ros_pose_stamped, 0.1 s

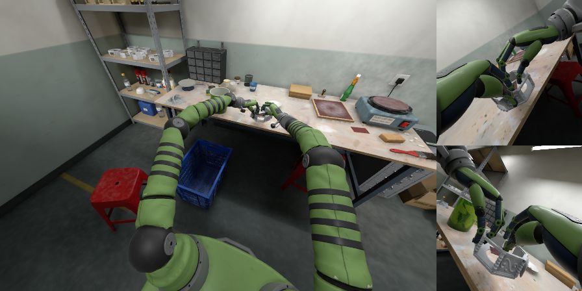R 953 77 122, 58 52 -63, 47 42 78, 25, tips 15 21 147, 23 61 144, 6 61 144. L 922 135 106, 34 -28 -90, -69 58 -44, 3, tips 18 -32 146, 24 -50 145, 6 -51 143. Camera 50 32 663, 65 27 -71, 39 -92 0
right_pose: {position: {x: 0.9526, y: 0.0769, z: 0.1218}, orientation: {x: 0.367, y: 0.825, z: 0.392, w: 0.175}}
right_gripper: {position: 0.0253}
right_thumb: {thumb_x: 0.0150, thumb_y: 0.0208, thumb_z: 0.1466}
right_index: {index_x: 0.0233, index_y: 0.0609, index_z: 0.1439}
right_middle: {middle_x: 0.0060, middle_y: 0.0613, middle_z: 0.1438}
left_pose: {position: {x: 0.9219, y: 0.1349, z: 0.1056}, orientation: {x: -0.412, y: 0.883, z: -0.204, w: 0.096}}
left_gripper: {position: 0.0034}
left_thumb: {thumb_x: 0.0176, thumb_y: -0.0319, thumb_z: 0.1461}
left_index: {index_x: 0.0244, index_y: -0.0500, index_z: 0.1448}
left_middle: {middle_x: 0.0057, middle_y: -0.0506, middle_z: 0.1433}

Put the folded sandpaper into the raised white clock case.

right_pose: {position: {x: 0.9444, y: 0.0692, z: 0.1366}, orientation: {x: 0.367, y: 0.825, z: 0.392, w: 0.175}}
right_gripper: {position: 0.0252}
right_thumb: {thumb_x: 0.0151, thumb_y: 0.0207, thumb_z: 0.1465}
right_middle: {middle_x: 0.0058, middle_y: 0.0617, middle_z: 0.1430}
left_pose: {position: {x: 0.9218, y: 0.1348, z: 0.1062}, orientation: {x: -0.412, y: 0.883, z: -0.205, w: 0.097}}
left_gripper: {position: 0.0000}
left_thumb: {thumb_x: 0.0186, thumb_y: -0.0420, thumb_z: 0.1451}
left_index: {index_x: 0.0222, index_y: -0.0414, index_z: 0.1412}
left_middle: {middle_x: 0.0055, middle_y: -0.0449, middle_z: 0.1401}
